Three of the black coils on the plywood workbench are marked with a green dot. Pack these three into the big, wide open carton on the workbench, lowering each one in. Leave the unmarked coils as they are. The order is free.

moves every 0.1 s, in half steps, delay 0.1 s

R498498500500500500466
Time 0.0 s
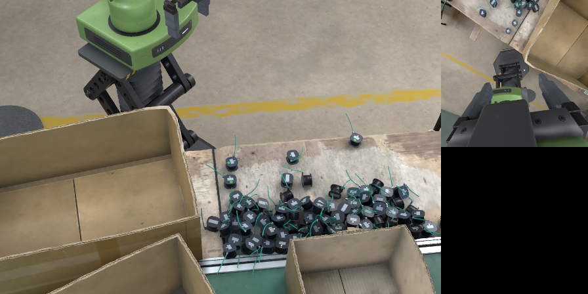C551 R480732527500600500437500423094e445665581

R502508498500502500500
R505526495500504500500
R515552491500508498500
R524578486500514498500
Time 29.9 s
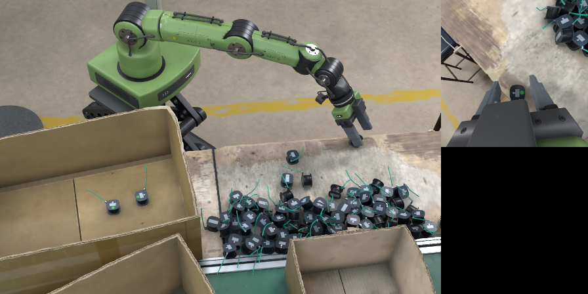C551 R602843530550581470449500414059e513783571

R496516501
R496506501
hold
R496498499
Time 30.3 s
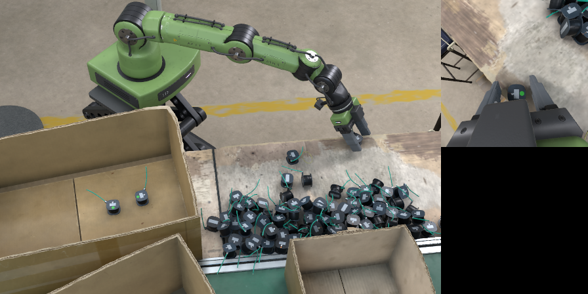C551 R602846530551581470449500414059e513785571

hold
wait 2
R494496501
R492496501
R494496499
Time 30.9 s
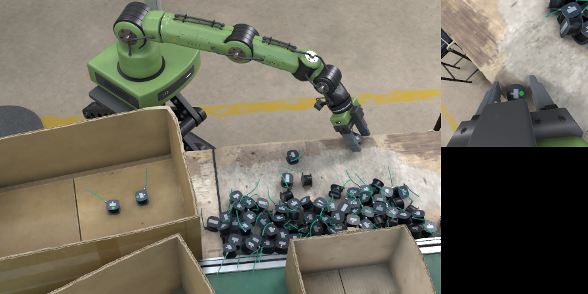C551 R602846530551581470449500414059e513784570

hold
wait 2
R496498501500500500460
R496498501500500500460
R496496501500500498460
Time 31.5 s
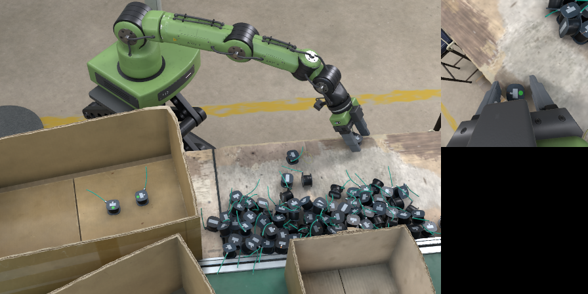C551 R602846530551581470449500414059e513784570

R496496501
hold
R496496501500500500460
R496496501500500500466
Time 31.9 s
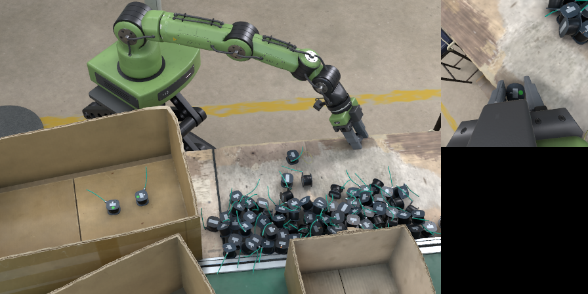C551 R602846530551581470449500414033e512783570

hold
R498488500
R498474500
R496450501
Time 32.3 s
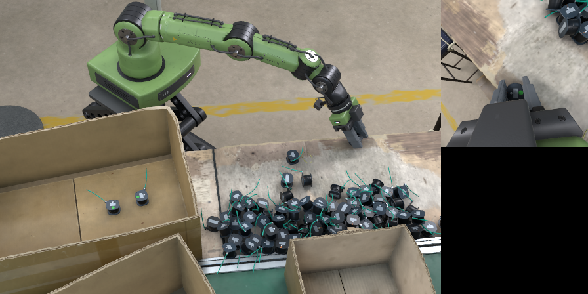C551 R602843530551581470449500414033e512782570

R496426499
R496424499
R496440501
R496464503
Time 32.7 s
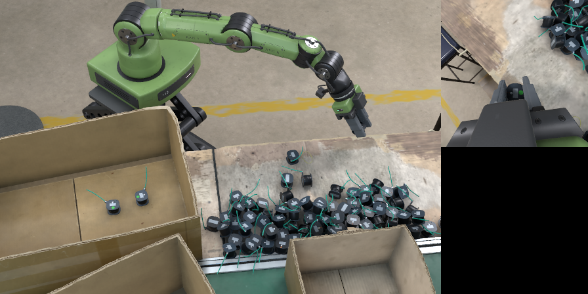C551 R602829530551581470449500414033e511774571

hold
hold
hold
R487480494
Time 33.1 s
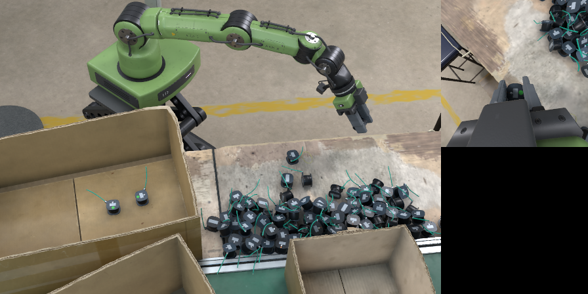C551 R602828530551581470449500414033e511773571

R474460489
R451440478
R430434470
R416432462502502500500
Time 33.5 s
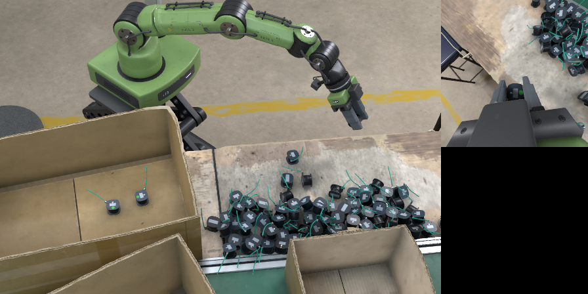C551 R591816525552580470449500414033e504756568

R411438459502504502500
R409442457500506502500
R409444456500510502500
R406446454500512502500
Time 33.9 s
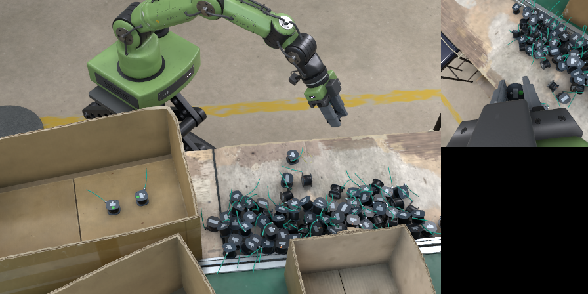C551 R572804515549581467444500417033e490738564

R406450454500514500500
R404452454500516500500
R402454453502516500500
R402456453502516502500
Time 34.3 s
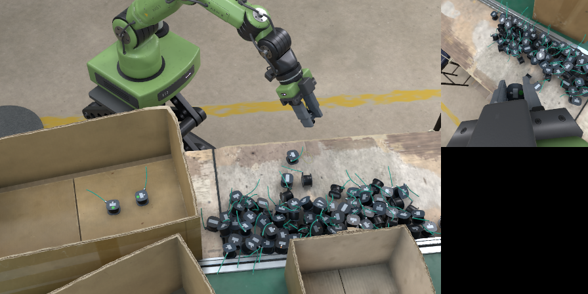C551 R554796506546580462436500423033e477727564

R402458451500518502500
R402460451500518500500
R400464453500518500500
R398466451500520500500
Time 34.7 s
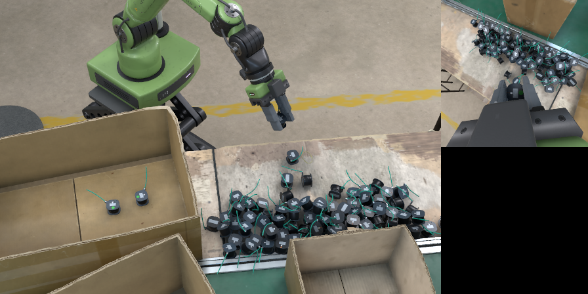C551 R531787494540581456426500433033e465721565

R400468451500520500500
R400472451500520500500
R398476451500520500500
R396480452500520500500
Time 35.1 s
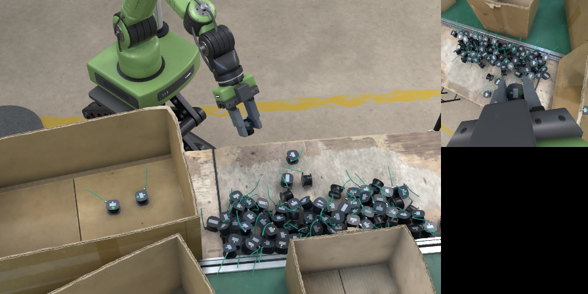C551 R512782485534581452417501444033e457717565

R395484450500520502500
R395490450500518502500
R395494450500518500500
R396500452500518500500
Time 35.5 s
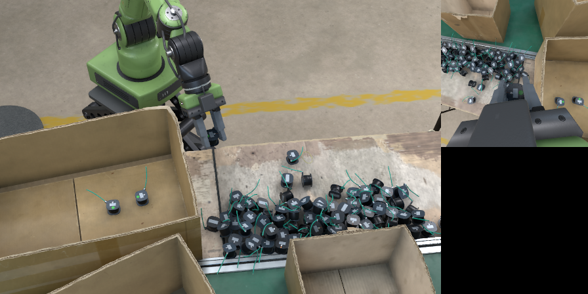C551 R490780474526581448410500456033e450717563

R396508452500518500500
R400516453500516500500
R400526453500514500500
R402538455500514500500
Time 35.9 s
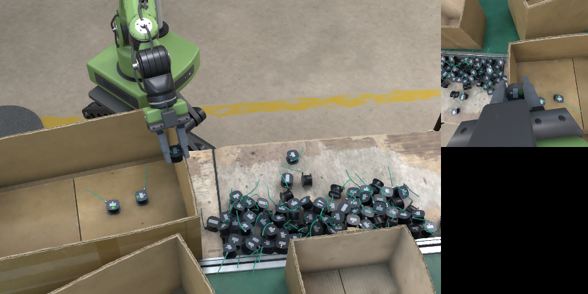C551 R468784463519581445406500467033e445719557

R407548458498512500500
R416560462498510500500
R425570467500508500500
R436582471
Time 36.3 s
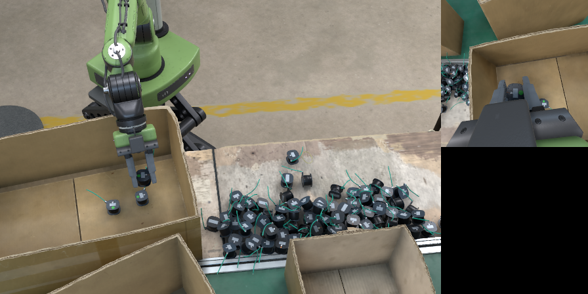C551 R450797454515581444403500474033e440725547

R445590477e470540448
R456596483
R465598486498502500500
R478600490
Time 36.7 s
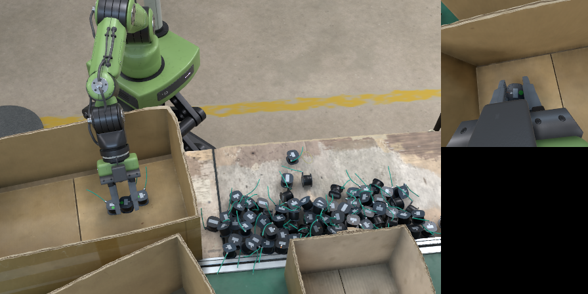C551 R440818449515581443403500475033e435735536

R485594497
R492578499
R494560501
R498542502
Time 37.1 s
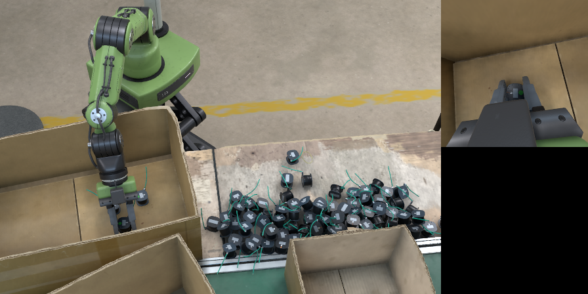C551 R438838448514581443403500475033e434744528

R501526504
R501510504
R500500502
hold
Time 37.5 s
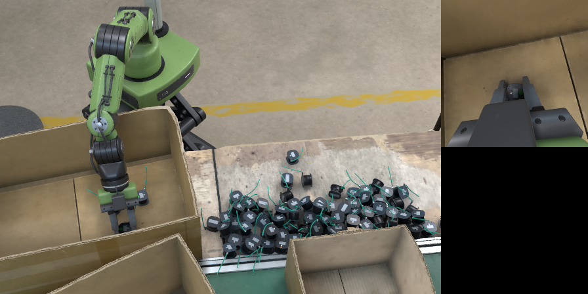C551 R438840448514581443403500475033e434747527

hold
R500498502502500498527
hold
R498498502500500500500
hold
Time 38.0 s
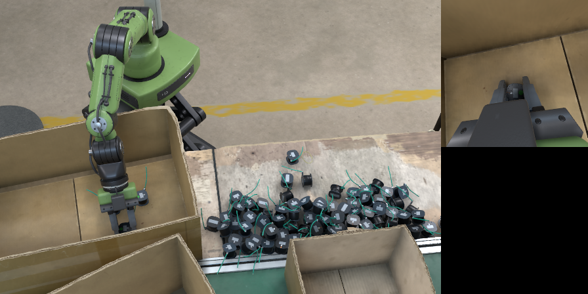C551 R438840448515581443403500475047e434747527

hold
hold
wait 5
R500498502
R502498502
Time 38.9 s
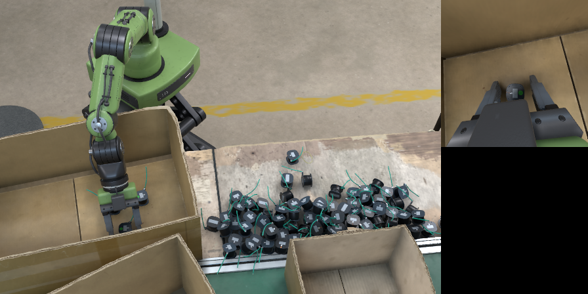C551 R438840448515581443403500475060e434747527

hold
R502496502
hold
hold
R498482502500500500534
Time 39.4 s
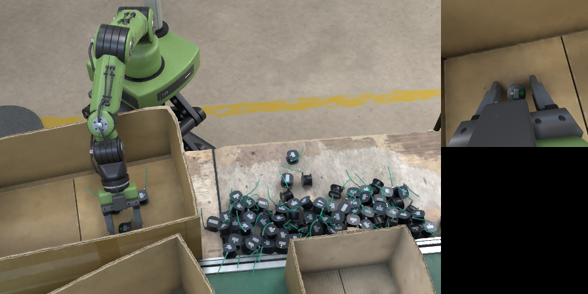C551 R439840448515581443403500475060e434747527

R498464502
R500438502
R501418504
R500404502
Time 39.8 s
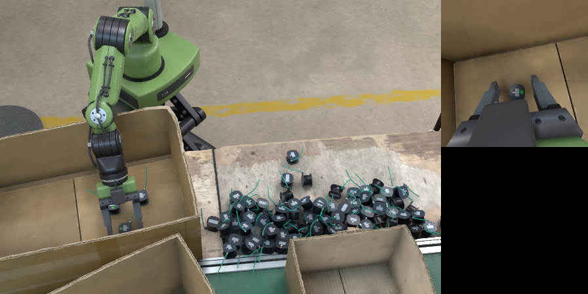C551 R438826448515581443403500475087e434740532

R500402502
R498400502
R498400502
R498398500
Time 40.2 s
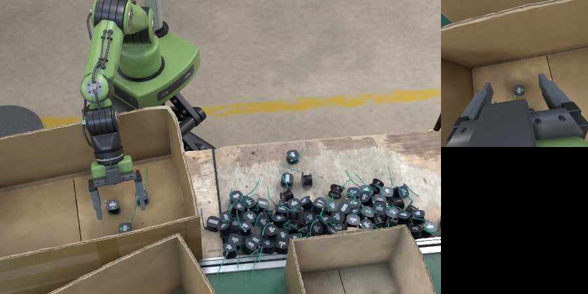C551 R438807448515581443403500475094e434731539

R500400500
R500408502
R498420502
R498442500
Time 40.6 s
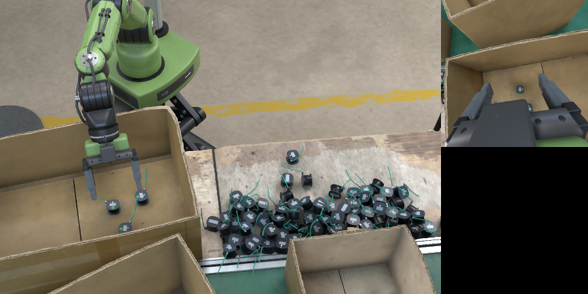C551 R439788448515581443403500475094e433727544

R498464500
R500482502
hold
hold
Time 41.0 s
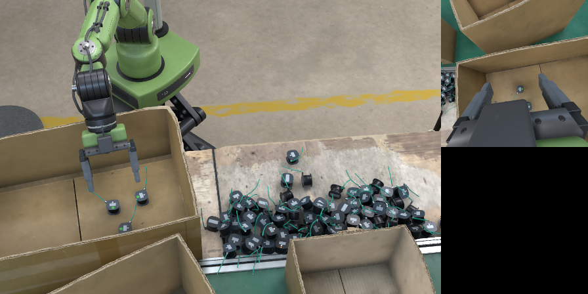C551 R439783448515581444403500475094e433726545

hold
hold
hold
hold
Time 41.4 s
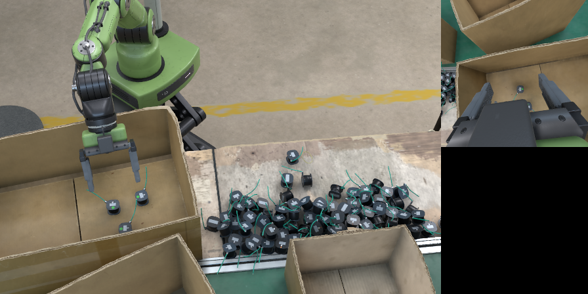C551 R439784448515581443403500475094e433726545

hold
hold
hold
hold
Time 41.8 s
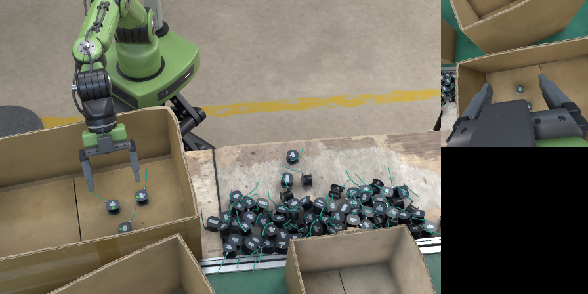C551 R439784448515581443403500475094e433726545

done
